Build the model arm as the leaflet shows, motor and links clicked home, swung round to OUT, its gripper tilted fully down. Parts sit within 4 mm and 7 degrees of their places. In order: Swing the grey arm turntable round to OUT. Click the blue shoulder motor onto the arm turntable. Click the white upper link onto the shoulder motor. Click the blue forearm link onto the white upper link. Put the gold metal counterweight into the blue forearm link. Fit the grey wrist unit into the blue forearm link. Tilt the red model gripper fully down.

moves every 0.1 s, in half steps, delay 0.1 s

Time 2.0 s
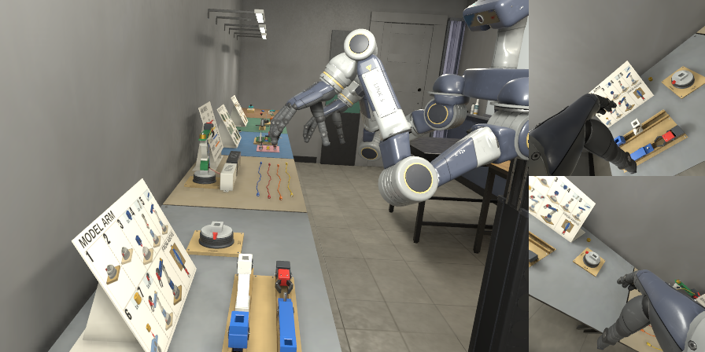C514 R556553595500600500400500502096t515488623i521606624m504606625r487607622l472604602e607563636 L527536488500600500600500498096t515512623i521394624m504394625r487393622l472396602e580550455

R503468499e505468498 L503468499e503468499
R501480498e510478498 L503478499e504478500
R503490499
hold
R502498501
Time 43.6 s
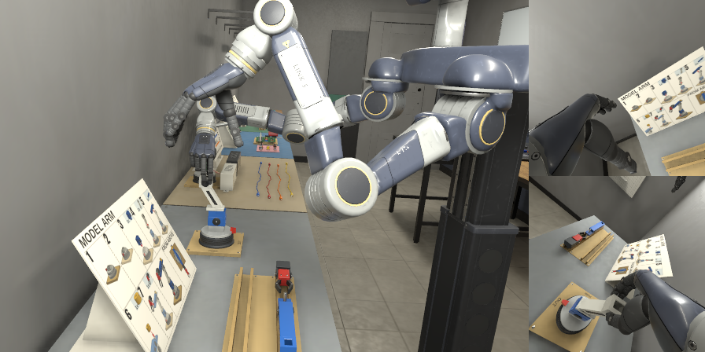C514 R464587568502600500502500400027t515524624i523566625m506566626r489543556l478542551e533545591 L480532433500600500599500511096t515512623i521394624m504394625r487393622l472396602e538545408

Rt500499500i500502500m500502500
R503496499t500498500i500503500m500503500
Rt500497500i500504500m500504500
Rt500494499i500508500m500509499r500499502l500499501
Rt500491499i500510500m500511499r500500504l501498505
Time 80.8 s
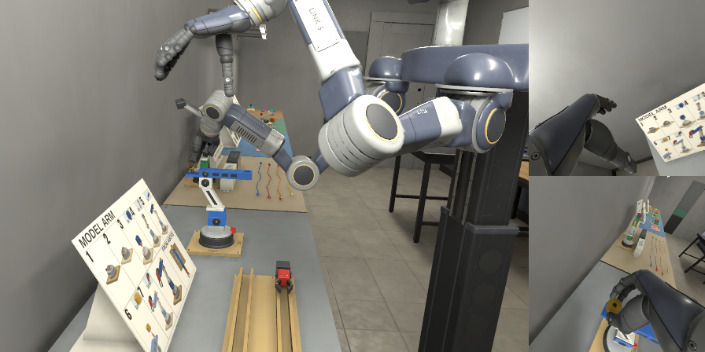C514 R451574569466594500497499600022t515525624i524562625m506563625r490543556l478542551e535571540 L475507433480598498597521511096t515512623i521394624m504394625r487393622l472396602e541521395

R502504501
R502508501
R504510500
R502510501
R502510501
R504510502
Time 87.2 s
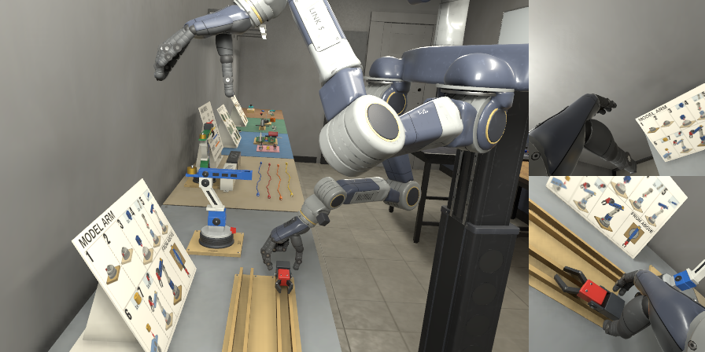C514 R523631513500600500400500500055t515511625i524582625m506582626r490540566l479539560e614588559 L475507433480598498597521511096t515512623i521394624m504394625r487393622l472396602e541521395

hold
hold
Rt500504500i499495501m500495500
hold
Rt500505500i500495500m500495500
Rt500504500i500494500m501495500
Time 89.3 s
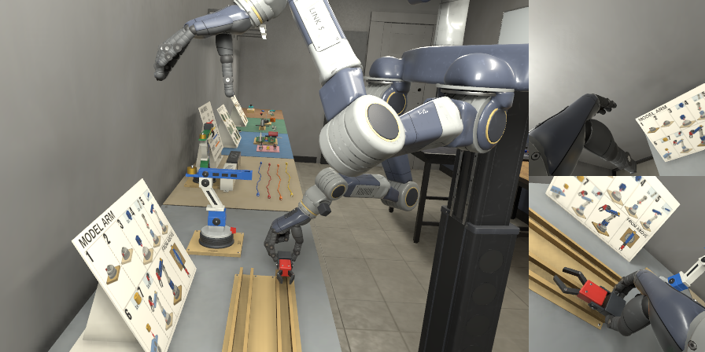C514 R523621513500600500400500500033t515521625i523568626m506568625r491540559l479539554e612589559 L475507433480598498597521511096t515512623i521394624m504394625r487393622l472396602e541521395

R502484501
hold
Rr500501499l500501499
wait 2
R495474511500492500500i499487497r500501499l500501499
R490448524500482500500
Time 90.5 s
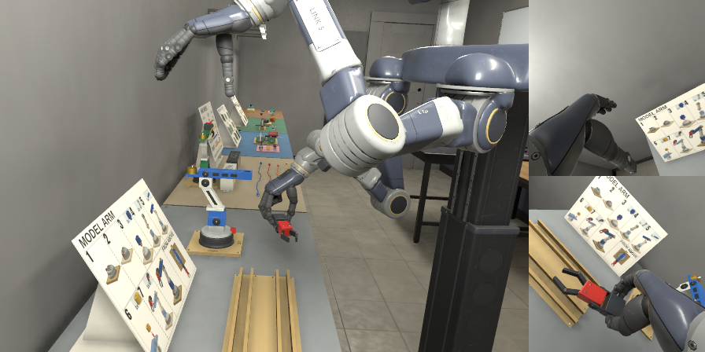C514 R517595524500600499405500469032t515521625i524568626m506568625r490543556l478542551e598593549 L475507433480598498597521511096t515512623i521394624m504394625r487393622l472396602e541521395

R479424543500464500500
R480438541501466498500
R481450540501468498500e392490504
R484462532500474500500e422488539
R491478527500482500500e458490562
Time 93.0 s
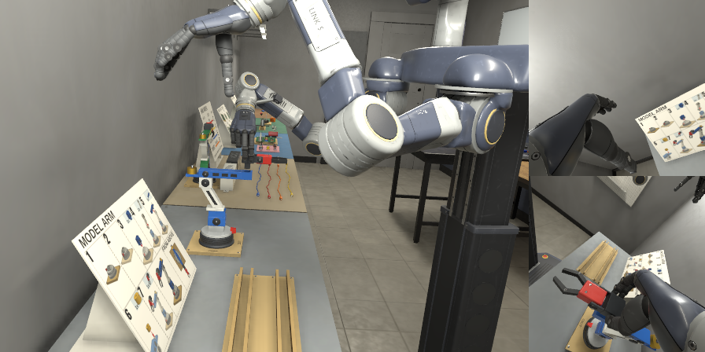C514 R494567568503600499499499400032t515521625i524568626m506568625r490543556l478542551e553556601 L475507433480598497597521511096t515512623i521394624m504394625r487393622l472396602e541521395

hold
hold
hold
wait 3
R502504496499500497500
R500508496497500497500e500494504
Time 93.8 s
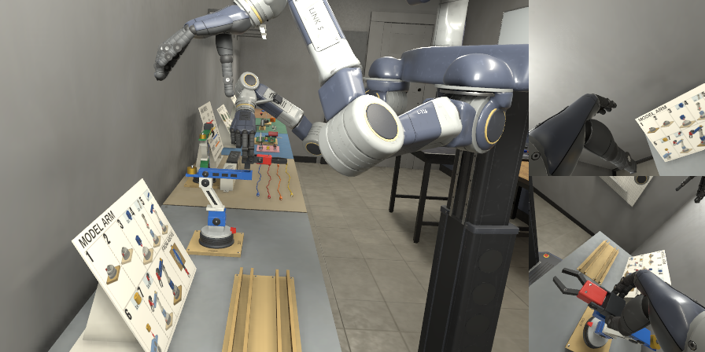C514 R494567568503600500499500400032t515521625i524568626m506568625r490543556l478542551e553557601 L475507433480598497597520511096t515512623i521394624m504394625r487393622l472396602e541521395

R502506496497500497500e504490511
R503504499e504490511
R502506501e506494507
R503506499e506494507
R503508499t503524494i498486496m500491497e506494507
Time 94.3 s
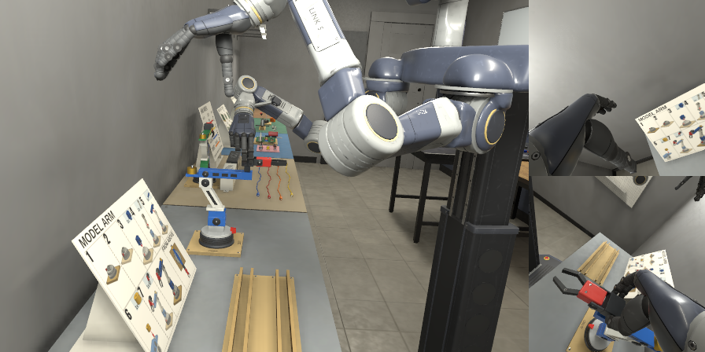C514 R494569567505600499499499400032t515521625i524568626m506568625r490543556l478542551e554554603 L475507433480598497597521511096t515512623i521394624m504394625r487393622l472396602e541521395

R503508499e506494507
Re503496503
hold
R503500499
hold
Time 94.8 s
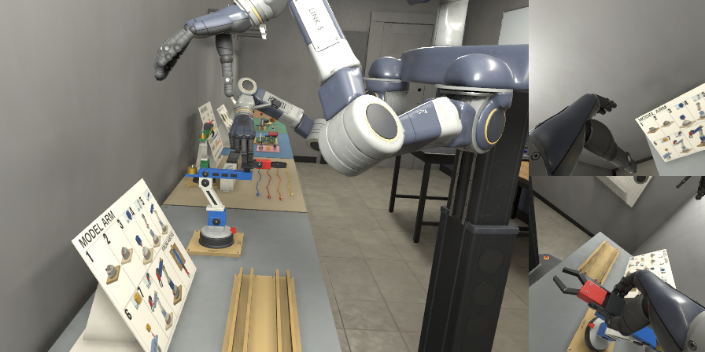C514 R494571567505600499499499400033t515521625i523568626m506568625r490543556l478542551e555554604 L475507433480598497597520511096t515512623i521394624m504394625r487393622l472396602e541521395

hold
hold
R503502499
R503506499e504494506
R503510499e507490509
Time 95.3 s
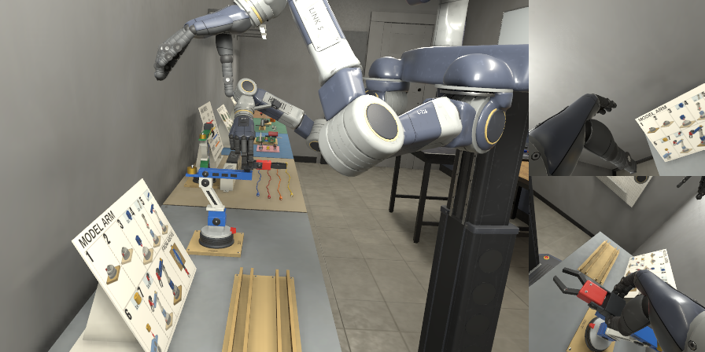C514 R494572567505600499499499400033t515521625i523568626m506568625r490543556l478542551e556554605 L475507433480598497597520511096t515512623i521394624m504394625r487393622l472396602e541521395

R503508499e505490509
R503508499e506492507
R503506499e504492506
Re500494504
hold
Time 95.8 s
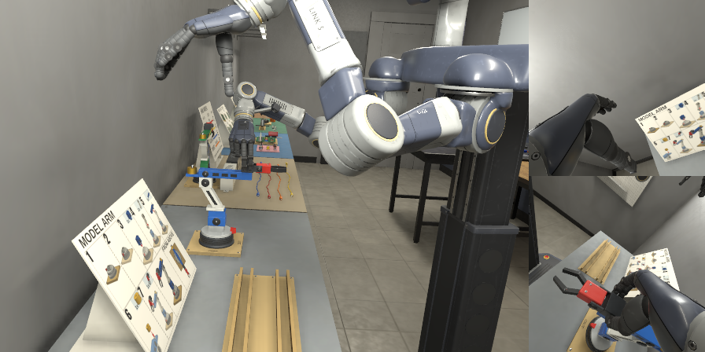C514 R494574567505600499499499400033t515521625i523568626m506568625r490543556l478542551e558551607 L475507433480598497597521511096t515512623i521394624m504394625r487393622l472396602e541521395

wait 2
Rt501512498i499493499m500495499
Rt499500500i500499500m500499500
Rt500498500i500501500m500501500
Rt500497500i500503500m500503500
Rt500497500i500504500m500504500
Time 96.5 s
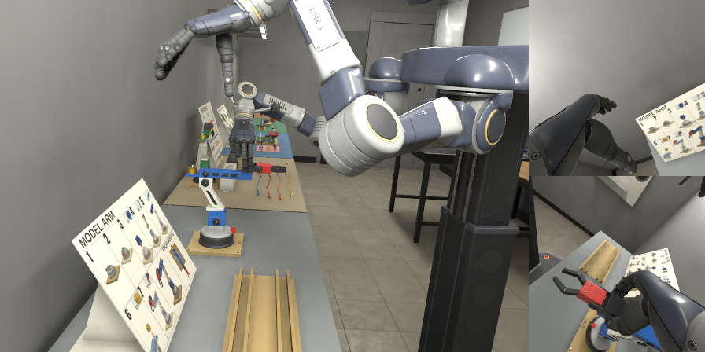C514 R494574567505600499499499400036t515518625i523569626m506570625r490543556l478542551e557552607 L475507433480598497597521511096t515512623i521394624m504394625r487393622l472396602e541521395

Rt500494500i500510500m500508500r500499502l500499501
Ri500510499m500509500r500497503l501497503
Rt500497500i500507499r500498506l500499504
Rr500499504l500499503
Rl500501504
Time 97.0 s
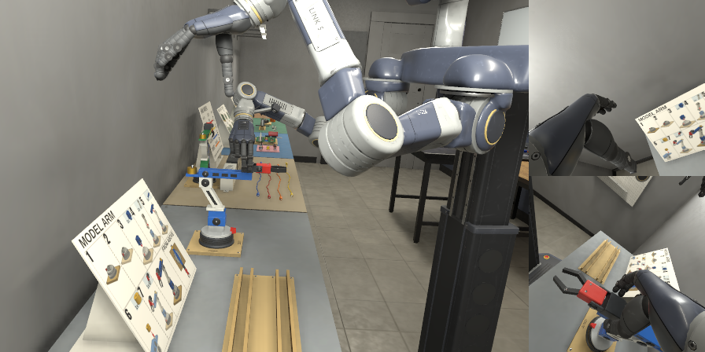C514 R494574567505600499499499400053t515513625i523581625m506580626r490540560l478540554e558552607 L475507433480598497597521511096t515512623i521394624m504394625r487393622l472396602e541521395

R508490501t500501500r500500502l501499504e504492506
R521474507501500503500i500499500l501499504e516478518
R537460516500500504500r500500502e533466529
R553452523500500504500r500500502e551454539
R562464527502502505500r500500502e562456538
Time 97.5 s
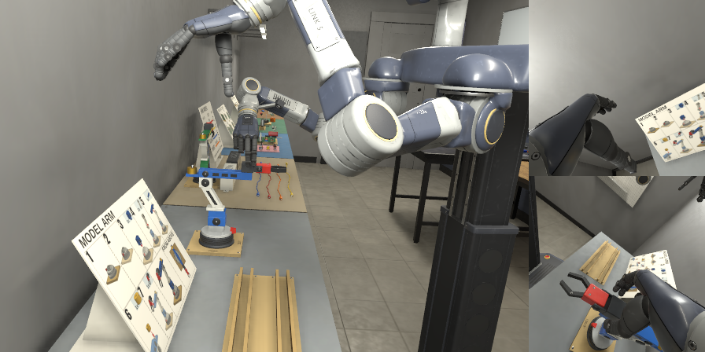C514 R499568570503600499499499400052t515513625i523580625m506580626r490540563l479539559e565545613 L475507433480598498597520511096t515512623i521394624m504394625r487393622l472396602e541521395

R561492526r500500502e566482524
R550514521501500503500e553508508
R534522512e537518501
R519516506500500500500
hold
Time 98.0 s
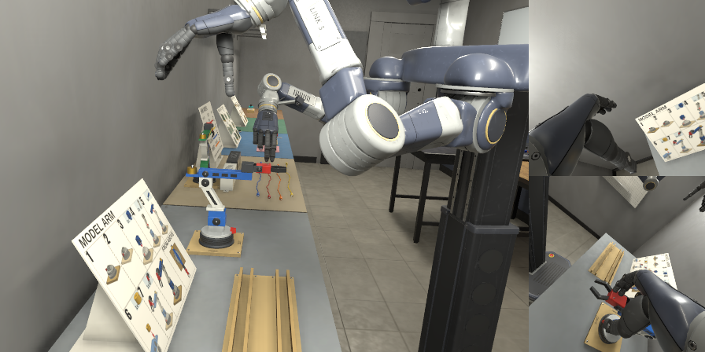C514 R512568576500600500499500400052t515513625i523580625m506580626r490540566l479539559e578545616 L475507433480598497597520511096t515512623i521394624m504394625r487393622l472396602e541521395

hold
R503498499
hold
R503502499
R504506500
R506510501
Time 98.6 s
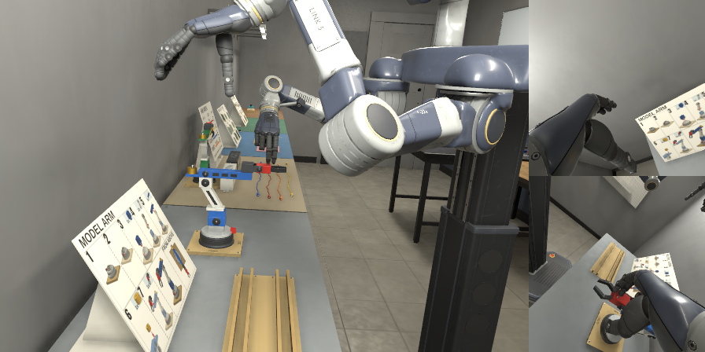C514 R512569576500600500499500400052t515513625i523580625m506580626r490540566l479539559e579545616 L475507433480598497597521511096t515512623i521394624m504394625r487393622l472396602e541521395

R507512499
R508514497
R507514499
R506514501
R504516500
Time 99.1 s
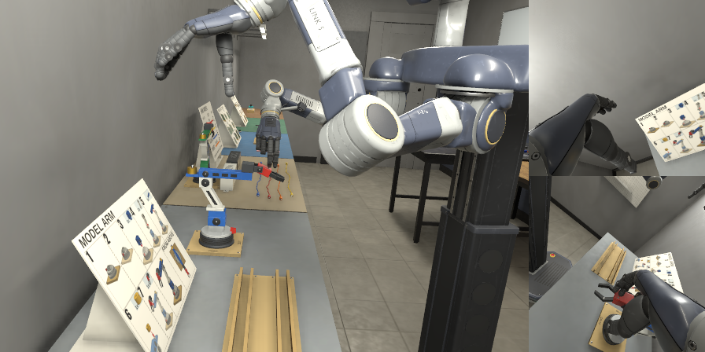C514 R514573576500600500499500400052t515513625i523580625m506580625r490540566l479539559e580548615 L475507433480598497597521511096t515512623i521394624m504394625r487393622l472396602e541521395

R503514499
R501512498
R501510498
R501508498
R500504500
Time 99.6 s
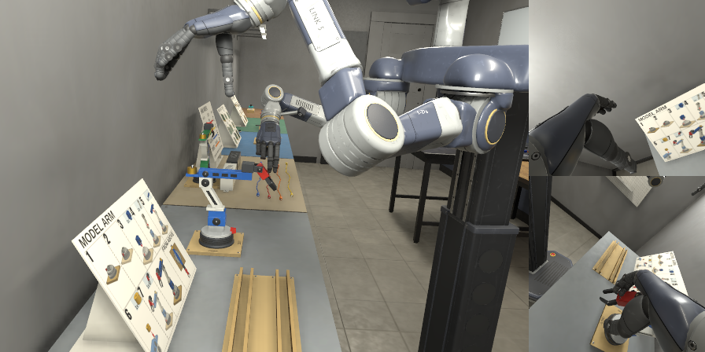C514 R514576576500600500499500400052t515513625i523580625m507580625r490540566l479539559e581550615 L475507433480598497597521511096t515512623i521394624m504394625r487393622l472396602e541521395

R500502500
hold
hold
R500484500
R500464500e494478508
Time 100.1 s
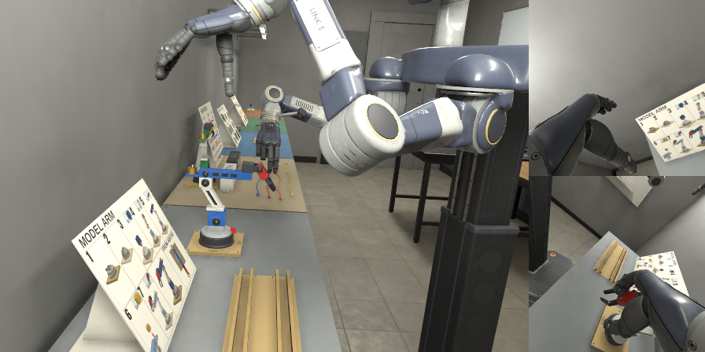C514 R513575576500600500499500400052t515513625i523580625m507580625r490540566l479539559e581549615 L475507433480598497597521511096t515512623i521394624m504394625r487393622l472396602e541521395

R502442501502504501500e492464514
R502430505502508501500e494462515
R503434514500518500500e502470512
R502446525498530499500e514478508
R501464529499534502500e524486506
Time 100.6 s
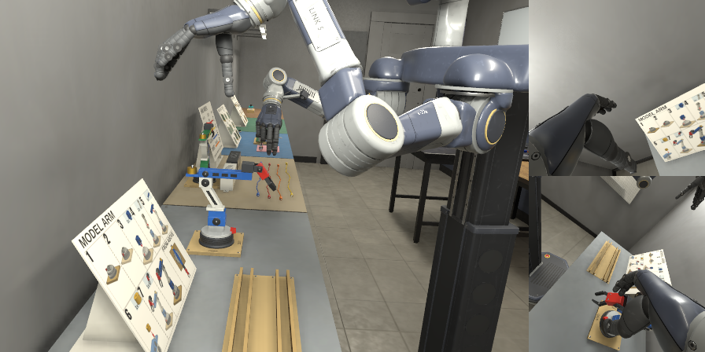C514 R513559580500600500485500401052t515513625i523580625m506581625r490540566l479539559e581541618 L475507433480598498597521511096t515512623i521394624m504394625r487393622l472396602e541521395

R500480530500534500500e524492504
R500484530500534500500e523492503
R501484529500534500500
R501484529500534500500
R501484529500534500500
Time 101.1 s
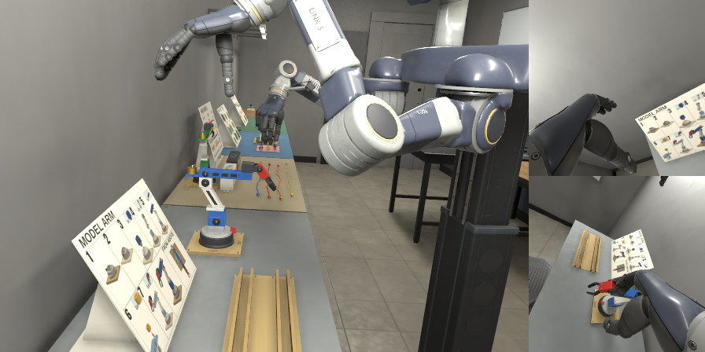C514 R512555588500600500454500411052t515513625i523580625m506581625r490540566l479539559e589539619 L475507433480598497597520511096t515512623i521394624m504394625r487393622l472396602e541521395

R501484529500534500500
R501484529500534500500
R502484527502532501500e519488502
R500486524502530501500e521486502
R500488520500524500500e514488502
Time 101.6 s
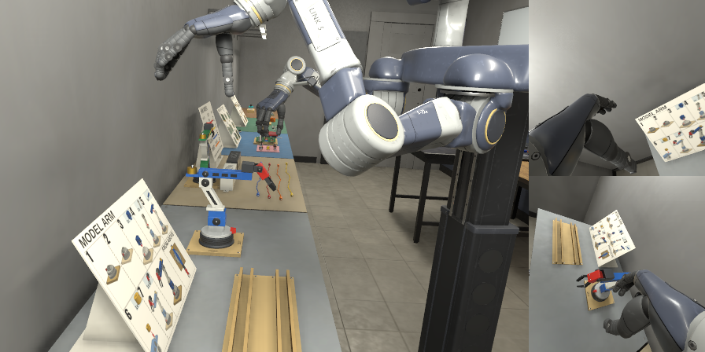C514 R512551596500600500429500430052t515513625i523580625m506581625r490540566l479539559e595537619 L475507433480598497597521511096t515512623i521394624m504394625r487393622l472396602e541521395

R501490513500518500500
R501494507500510500500
hold
R503498499
hold
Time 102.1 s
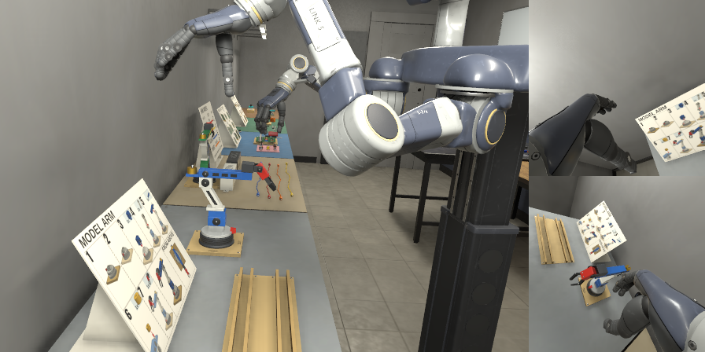C514 R511550598500600500423500436052t515513625i523580625m506581625r490540566l479539559e596536619 L475507433480598497597521511096t515512623i521394624m504394625r487393622l472396602e541521395

hold
hold
hold
hold
hold
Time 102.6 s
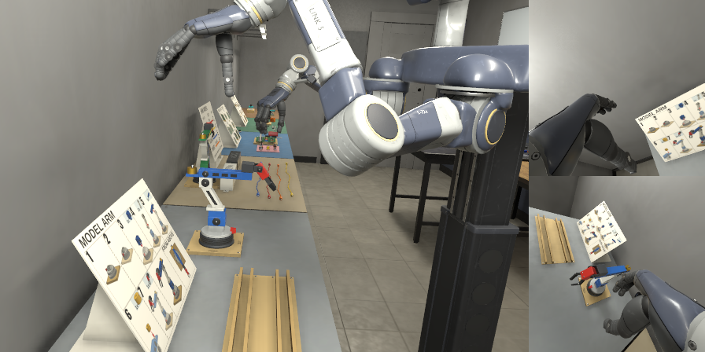C514 R512550598500600500423500436052t515513625i523580625m506581625r490540566l479539559e596536619 L475507433480598497597521511096t515512623i521394624m504394625r487393622l472396602e541521395

done
